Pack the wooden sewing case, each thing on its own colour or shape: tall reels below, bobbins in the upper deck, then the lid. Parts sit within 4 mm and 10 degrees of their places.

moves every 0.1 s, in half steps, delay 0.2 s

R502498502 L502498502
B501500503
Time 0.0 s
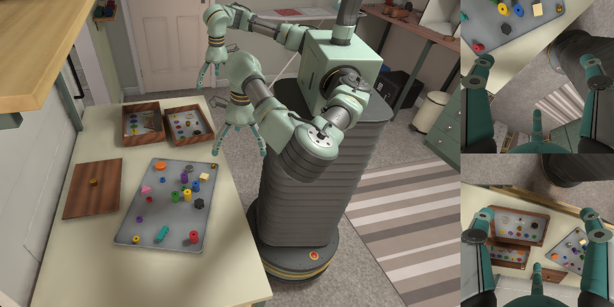C542 R490628506500600500501500400142t500418647i571541647m429541647e507583573 L510630410500600500499500600142t500582647i571459647m429459647e541585348

B503501512
B506503524
B510504536
R501498496 B513505546
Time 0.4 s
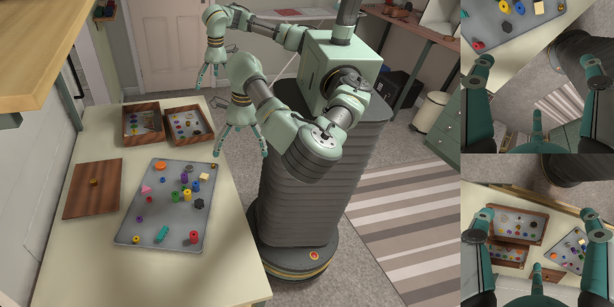C542 R489628504500600500504500400142t500418647i571541647m429541647e506583571 L511630408500600500496500600142t500582647i571459647m429459647e542585347

B515507556
L502498498 B517508564
B519509570
B520509574
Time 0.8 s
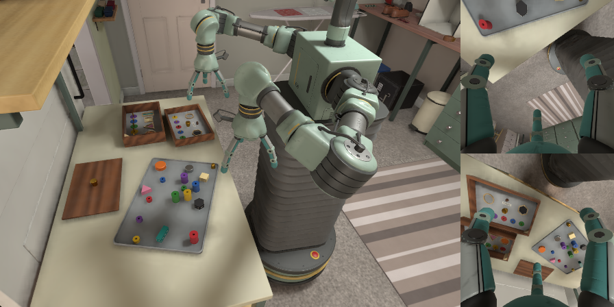C542 R480628484500600500518500402142t500418647i571541647m429541647e489583555 L516630393500600500481500598142t500582647i571459647m429459647e555585339

B520509577
B521509578
B521510577
B519509573
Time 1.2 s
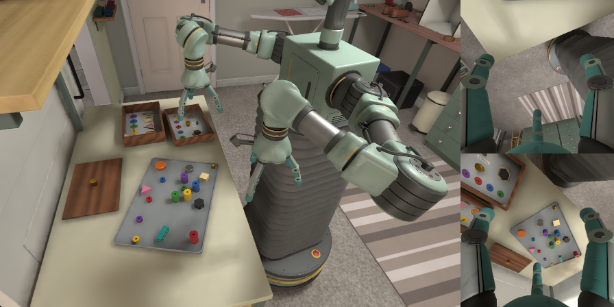C542 R474628452500600500540500408142t500418647i571541647m429541647e467583525 L529630371500600500460500592142t500582647i571459647m429459647e579585328

B518508568
L503496504 B516508562
B514507553
B512505543
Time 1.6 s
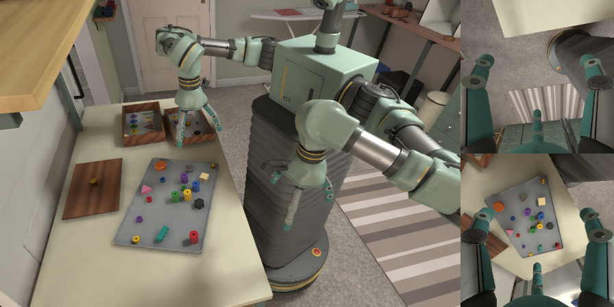C542 R474628421500600500559500419142t500418647i571541647m429541647e451583490 L546630354500600500441500581142t500582647i571459647m429459647e604585322

B509503533
B506502521
B502501509
hold
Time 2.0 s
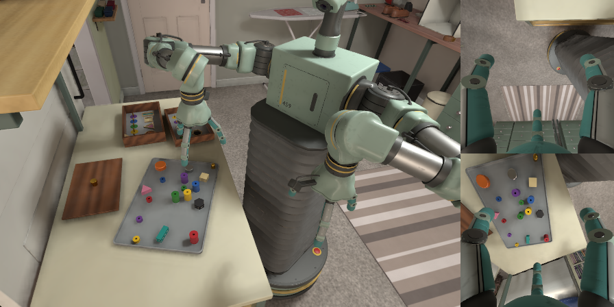C542 R478628404500600501568500427142t500418647i571541647m429541647e446583467 L557630346500600500432500573142t500582647i571459647m429459647e620585322

hold
hold
hold
hold
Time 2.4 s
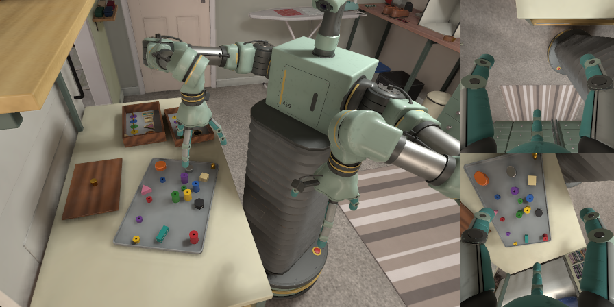C542 R478628404500600500569500427142t500418647i571541647m429541647e446583464 L558630347500600500431500572142t500582647i571459647m429459647e622585322

R492500513500498500500
R482504528500494500500t500504500i497498500m503498500
R467512548500488500500t500512500i490494500m510494500
R455524565500480500500i490494500m510494500
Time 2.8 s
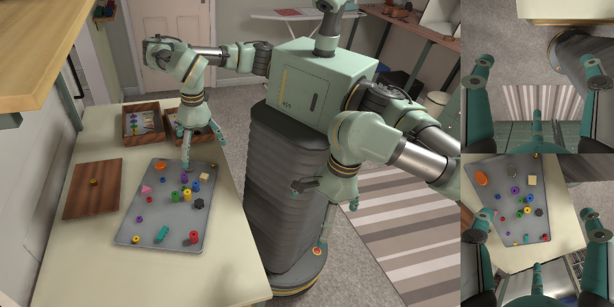C542 R478628404500600500569500428142t500418647i571541647m429541647e446583465 L558630346500600500431500572142t500582647i571459647m429459647e622585322

R448542572500474500500t500509499i491495499m509495499
R448558570498470500500t500506500i491495500m509495500
R453580564500466500500t500506500i490495500m510494500
R460598555500464500500t500506500i490494500m510494500
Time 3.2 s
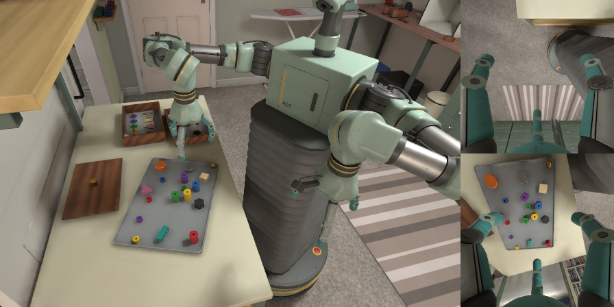C542 R471632413500600500577500436119t500432647i558533647m442533647e443585475 L558630346500600500431500572142t500582647i571459647m429459647e622585322

R468614544500468500500t500507500i490494500m510494500
R475622535500474502500t500507500i490494500m510494500
R484626526t500508500i490494500m510494500
R492624517t500508500i490494500m510494500
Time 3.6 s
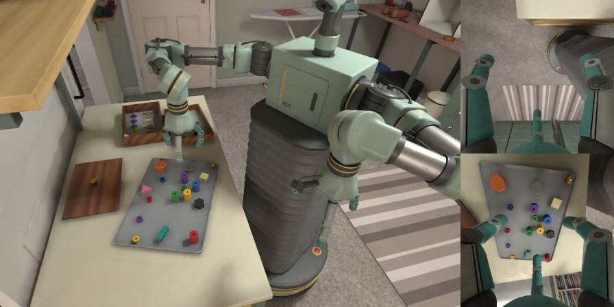C542 R464648421501600500587500451095t500440647i546527647m454526647e441593487 L558630346500600500431500572142t500582647i571459647m429459647e622585322

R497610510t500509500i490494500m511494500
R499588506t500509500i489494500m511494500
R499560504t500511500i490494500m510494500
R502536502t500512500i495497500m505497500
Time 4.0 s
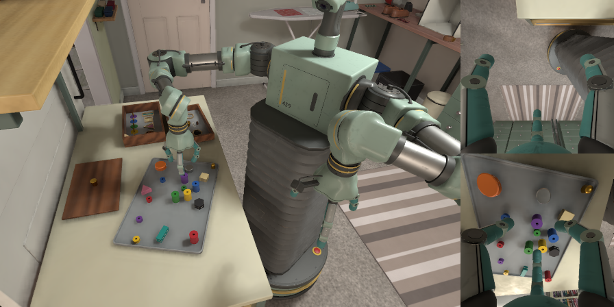C542 R462668424500600500589500455069t500451647i534520647m466519647e441604491 L558630346500600500431500572142t500582647i571459647m429459647e622585322

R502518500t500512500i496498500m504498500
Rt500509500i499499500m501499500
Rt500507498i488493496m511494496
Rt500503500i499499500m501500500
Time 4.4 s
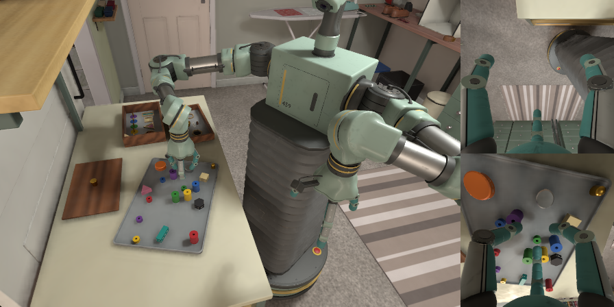C542 R462674424500600500589500455048t500465647i526515647m474515647e442609491 L558630346500600500431500572142t500582647i571459647m429459647e622585322

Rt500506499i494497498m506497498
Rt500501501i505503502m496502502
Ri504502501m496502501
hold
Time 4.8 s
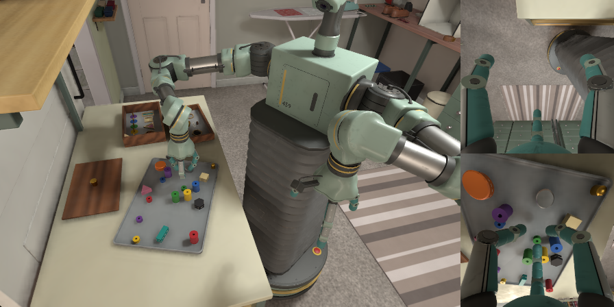C542 R462675424500600500589500455035t500472646i521512645m479512645e442609491 L558630346500600500431500572142t500582647i571459647m429459647e622585322

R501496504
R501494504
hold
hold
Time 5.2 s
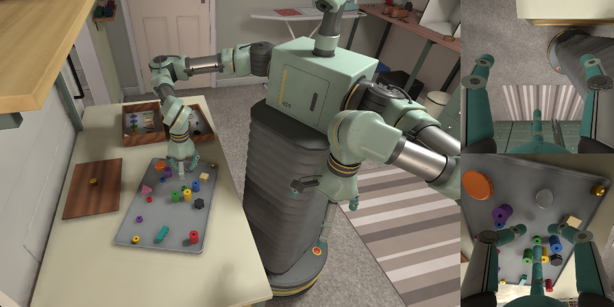C542 R462675424500600500589500455042t500471647i525514647m475515647e442609491 L558630346500600500431500572142t500582647i571459647m429459647e622585322

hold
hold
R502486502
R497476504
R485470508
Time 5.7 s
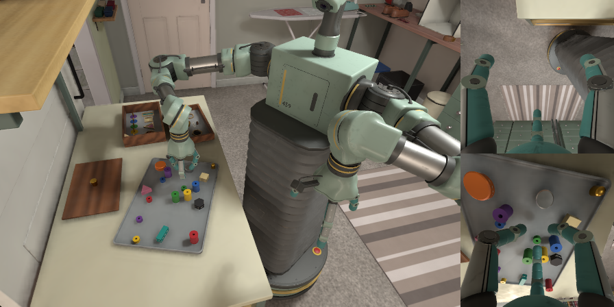C542 R462674424500600500589500455042t500471647i525514647m475515647e442609491 L558630346500600500431500572142t500582647i571459647m429459647e622585322

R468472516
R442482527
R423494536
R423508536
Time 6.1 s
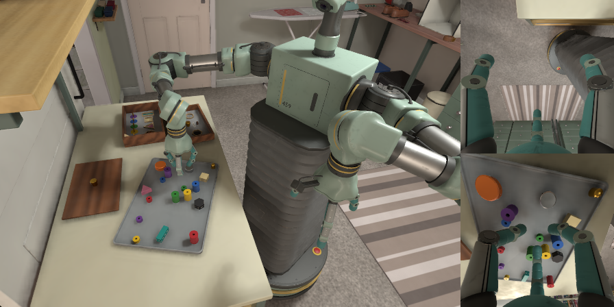C542 R459670425500600500589500455042t500471647i525514647m475515647e442607493 L558630346500600500431500572142t500582647i571459647m429459647e622585322

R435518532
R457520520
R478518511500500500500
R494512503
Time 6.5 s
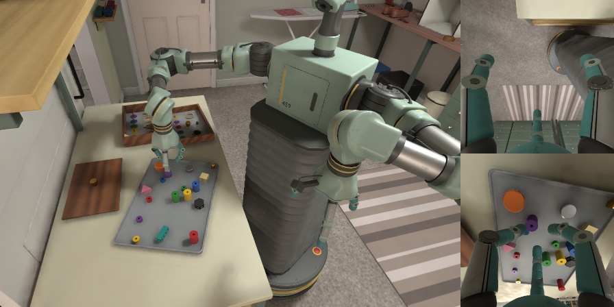C542 R448672431500600500589500455042t500471647i525514647m475515647e442606500 L558630347500600500431500572142t500582647i571459647m429459647e622585322

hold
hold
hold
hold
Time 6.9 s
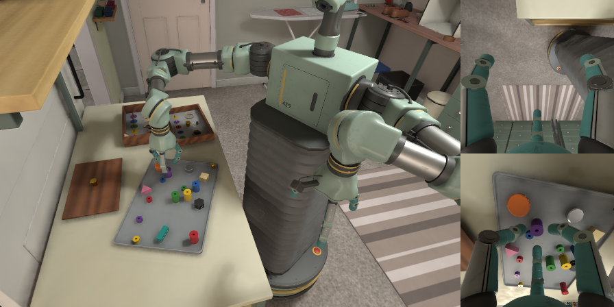C542 R446674431500600500589500455042t500471647i525514647m475515647e442607501 L558630346500600500431500572142t500582647i571459647m429459647e622585322

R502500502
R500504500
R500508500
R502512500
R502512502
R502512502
